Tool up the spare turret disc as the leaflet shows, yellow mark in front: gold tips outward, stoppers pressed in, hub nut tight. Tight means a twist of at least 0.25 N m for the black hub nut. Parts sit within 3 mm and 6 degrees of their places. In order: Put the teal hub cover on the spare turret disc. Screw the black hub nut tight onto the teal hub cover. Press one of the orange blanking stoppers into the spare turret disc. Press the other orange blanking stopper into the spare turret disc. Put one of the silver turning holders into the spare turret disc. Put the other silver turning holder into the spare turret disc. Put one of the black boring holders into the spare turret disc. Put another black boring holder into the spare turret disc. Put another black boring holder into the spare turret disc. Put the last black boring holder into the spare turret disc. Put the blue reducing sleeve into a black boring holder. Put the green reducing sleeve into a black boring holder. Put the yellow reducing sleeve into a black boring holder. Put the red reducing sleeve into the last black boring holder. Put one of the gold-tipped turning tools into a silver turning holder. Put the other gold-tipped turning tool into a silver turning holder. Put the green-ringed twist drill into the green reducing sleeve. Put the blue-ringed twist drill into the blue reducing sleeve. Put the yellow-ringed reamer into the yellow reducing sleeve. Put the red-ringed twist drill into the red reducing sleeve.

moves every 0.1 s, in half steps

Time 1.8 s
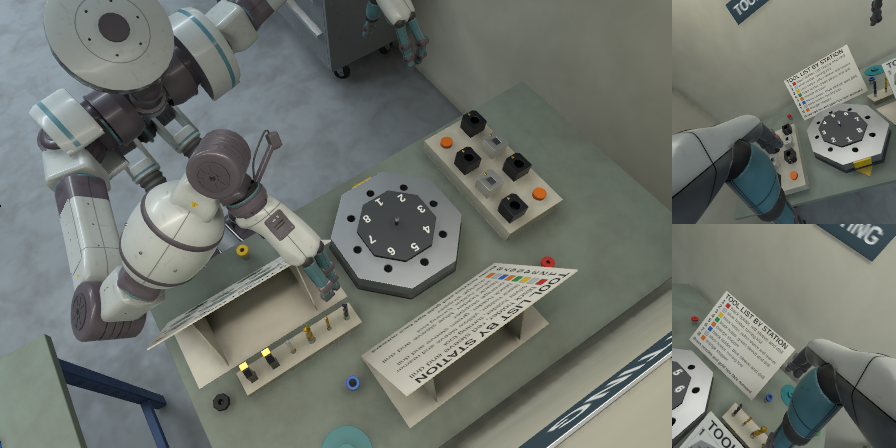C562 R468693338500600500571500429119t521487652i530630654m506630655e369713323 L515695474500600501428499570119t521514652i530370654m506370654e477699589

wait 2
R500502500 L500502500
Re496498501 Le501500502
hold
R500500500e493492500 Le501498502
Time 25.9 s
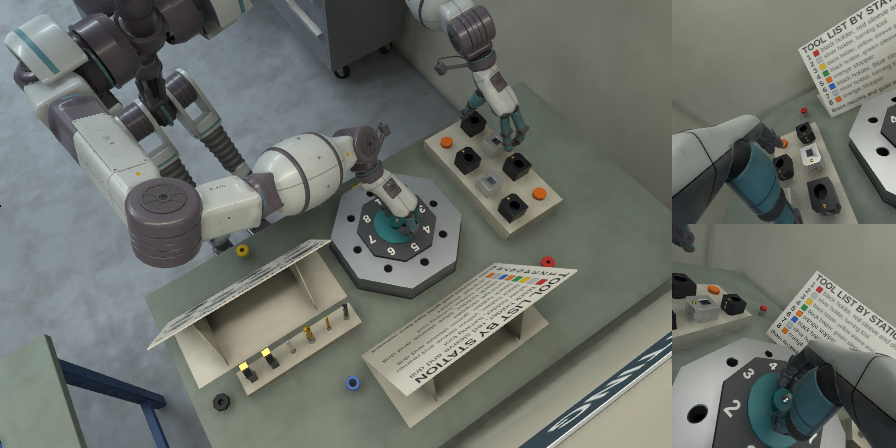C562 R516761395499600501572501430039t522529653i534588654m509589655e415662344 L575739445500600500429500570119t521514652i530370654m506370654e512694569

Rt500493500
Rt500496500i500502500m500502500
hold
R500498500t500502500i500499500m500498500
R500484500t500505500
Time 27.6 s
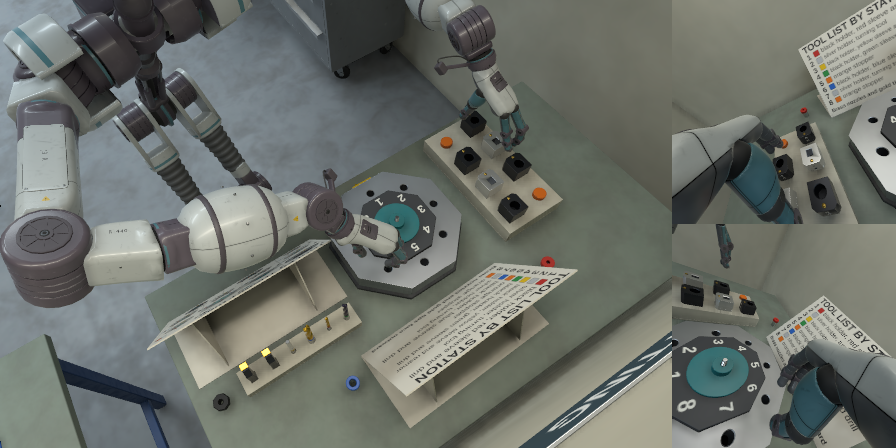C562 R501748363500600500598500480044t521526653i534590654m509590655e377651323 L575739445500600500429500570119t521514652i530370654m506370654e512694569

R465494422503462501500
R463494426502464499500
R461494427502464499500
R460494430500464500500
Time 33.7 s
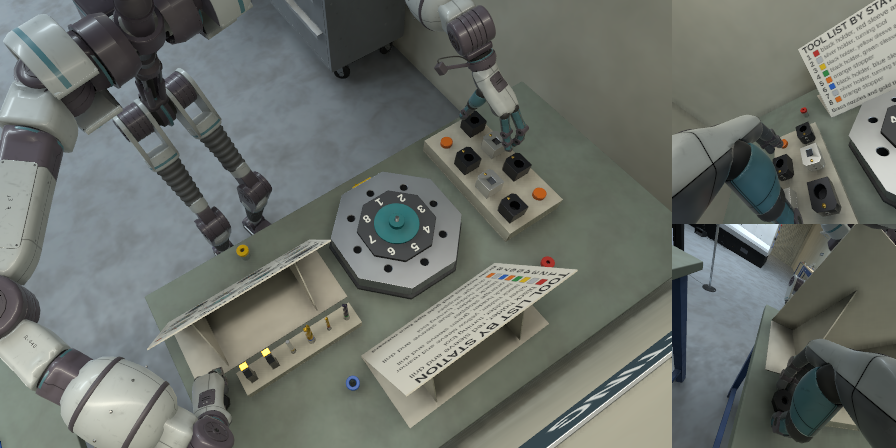C562 R409780288499600500477500597034t522530653i533584655m509584654e333687315 L575739445500600500429500570119t521514652i530370654m506370654e512694569

Ri500496499
Rt500510498i500495499m500494499
R500500500500498500500t500511498
Ri499494499
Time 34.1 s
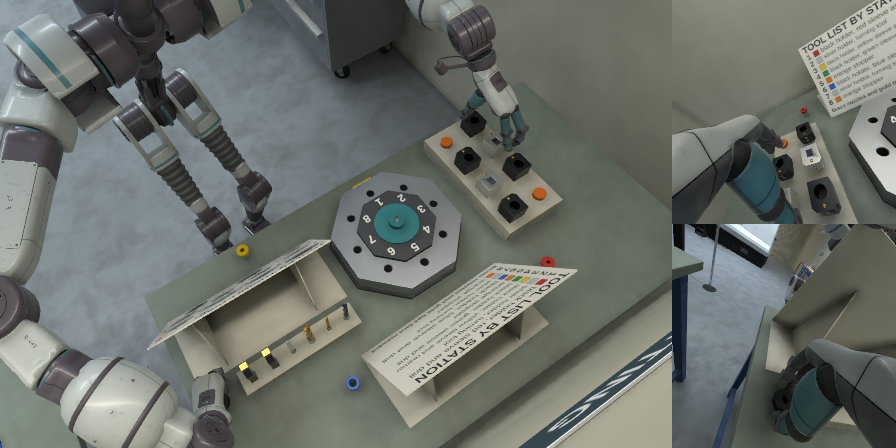C562 R409780288499600500476500597033t522531653i534583654m509584654e333687315 L575739445500600500429500570119t521514652i530370654m506370654e512694569

Rt501512498m500494498
hold
hold
R500484500e494486499
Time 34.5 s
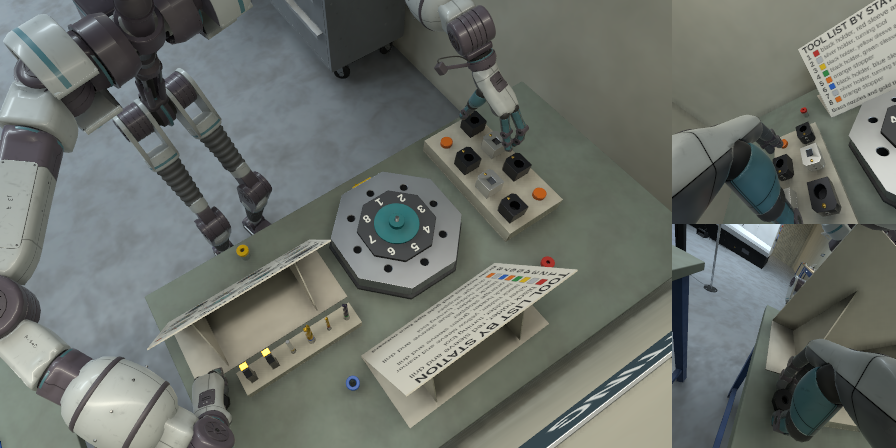C562 R409780288499600500476500597032t522531653i534583655m509584654e333687315 L575739445500600500429500570119t521514652i530370654m506370654e512694569

R500462500e489476498
R500432500m500493498e480468499
R498412501m500494498e482462498
R505398504500502500500e480458499
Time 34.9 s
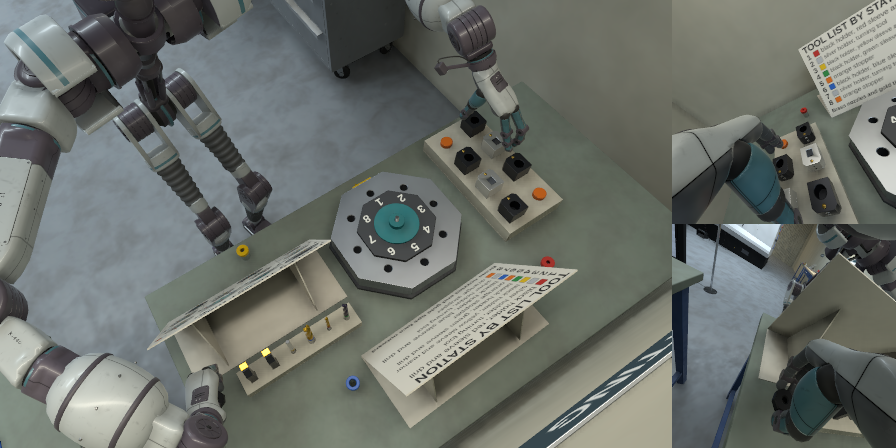C562 R409767288499600500476500597032t522531653i534583655m509584654e330680314 L575739445500600500429500570119t521514652i530370654m506370654e512694569

R516396509502506499500t501513497m500493497e487460499
R537406519503512501500t501515496i499493498m500492497e504466499
R558420526501518502500t501517496i499492498m500491497
R579446536501524502500
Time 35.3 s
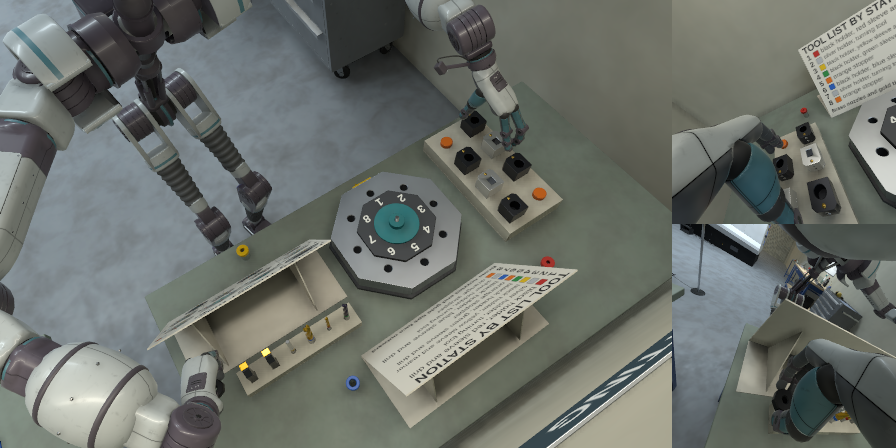C562 R417747292499600500484500599032t522531653i534583654m509584654e330673314 L575738445500600500429500570119t521514652i530370654m506370654e512694569

R591468542500530500500e538492499
R598486545502532499500e543494500
R598494545502532499500e544500502
R599498547501532497500e544504502
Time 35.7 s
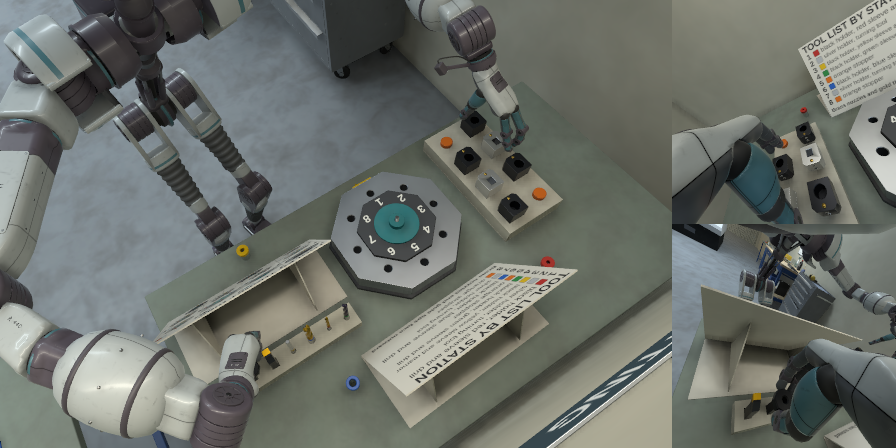C562 R437743301498600500507500600032t522531653i534582654m509584654e340672314 L575739445500600500429500570119t521514652i530370654m506370654e512694569

R599500547501532497500e547504502
R598500550501534497500e541502504
R596500553499534498500e539500505
R593500560499534498500e537500504
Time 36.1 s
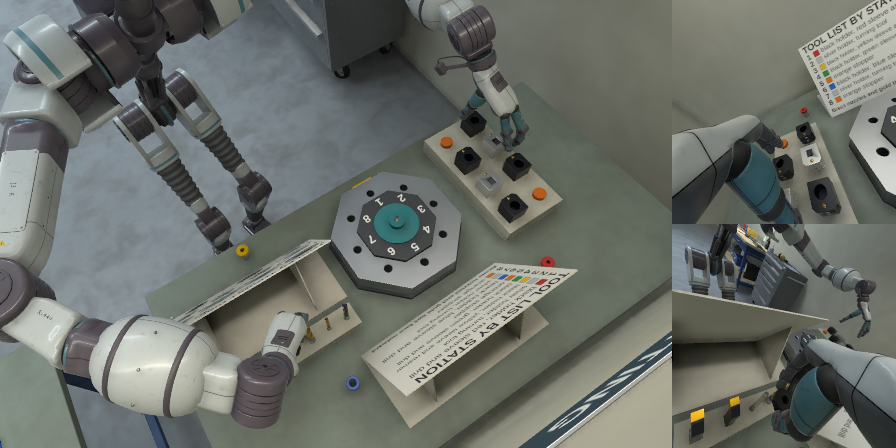C562 R458743312498600500531501595032t522531653i534582654m509584654e350672315 L575739445500600500429500570119t521514652i530370654m506370654e512694569

R591500564501534497500e532498505
R585500568499534496500e529496504
R582498572499534496500e528492505
R577502578501536497500e528490505
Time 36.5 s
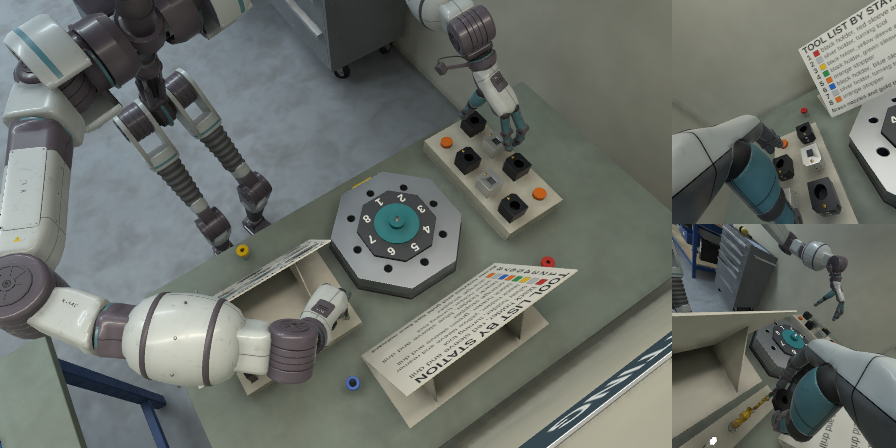C562 R477742326498600500554501584032t522531653i534582654m509584654e358670316 L575739445500600500429500570119t521514652i530370654m506370654e512694569

R573504583501536497500e531484506
R567500585501534497500e529478507
R563498590501534497500e533472509
R556502595499534496500e534464511
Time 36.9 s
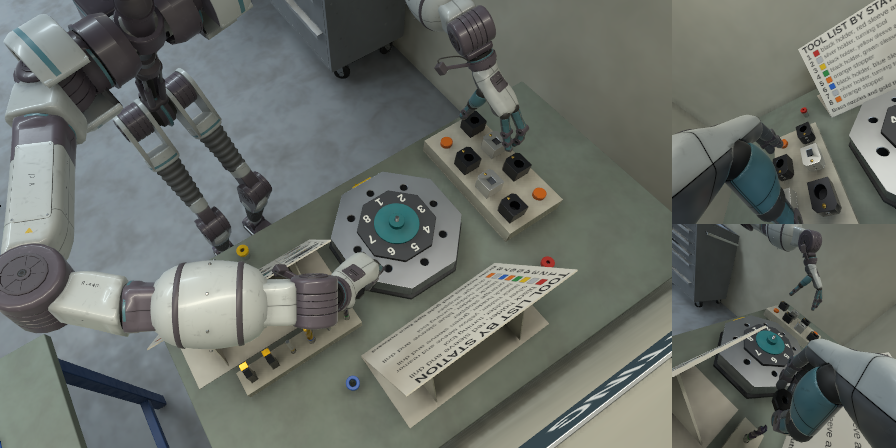C562 R491743344498600501574501568032t522531653i534582654m509584654e366666318 L575739445500600500429500570119t521514652i530370654m506370654e512694569

R553502597498534497500
R550500599499532498500
R548500600501532497500e561436529
R546502601501532497500e567420539
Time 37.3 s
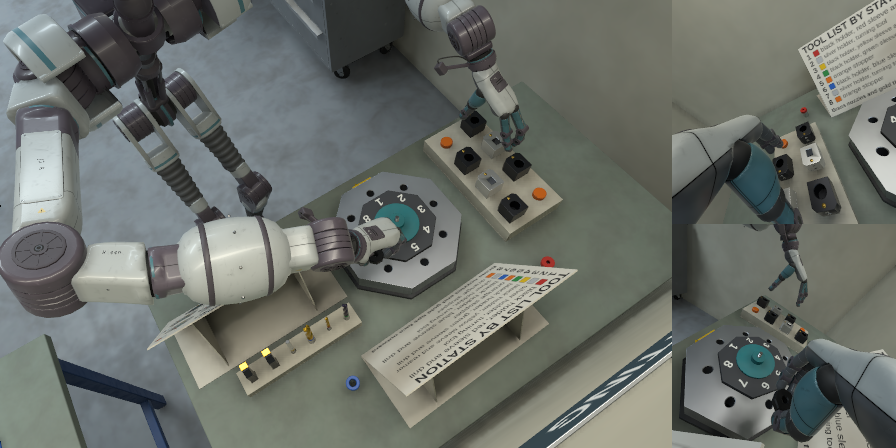C562 R503743365498600501588501548032t522531653i534582654m509584654e377654323 L575739445500600500429500570119t521514652i530370654m506370654e512694569

R545500602501532497500e577412550
R543500599499532498500e584410564
R541504593499530498500e580436562
R535514578499524498500e561484541
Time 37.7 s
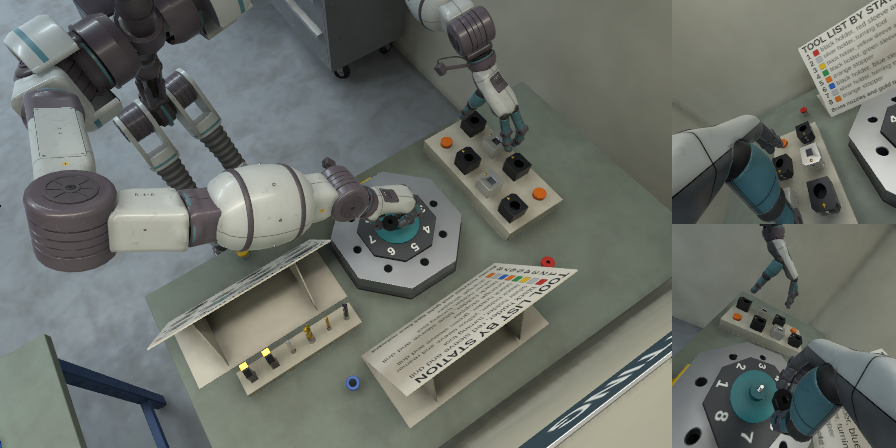C562 R512743386499600501597501526032t522531653i534582654m509584654e394638334 L575739445500600500429500570119t521514652i530370654m506370654e512694569

R527524559499518498500e549512527
R514536532499512498500e533524514
R509532513e520516508
R501526504t501514497i499494498m499492498e510518501
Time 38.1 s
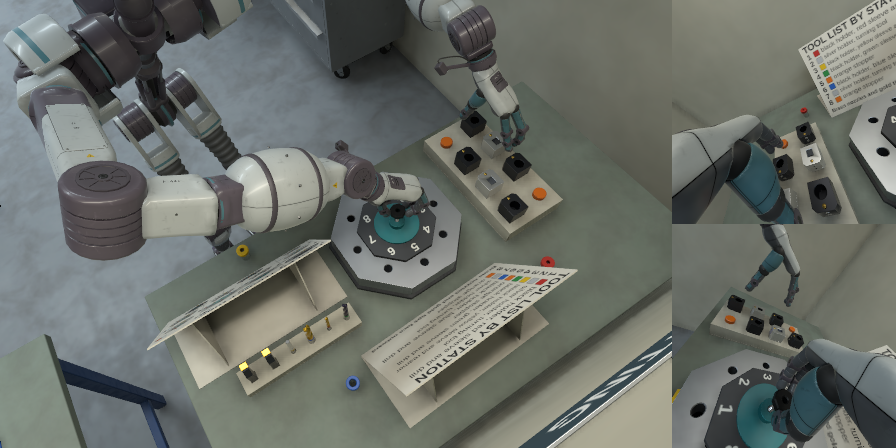C562 R516749394499600501599501517032t522531653i534582654m509584654e402641338 L575739445500600500429500570119t521514652i530370654m506370654e512694569

Rt500511498i499495499m499494498e503506501
hold
hold
hold
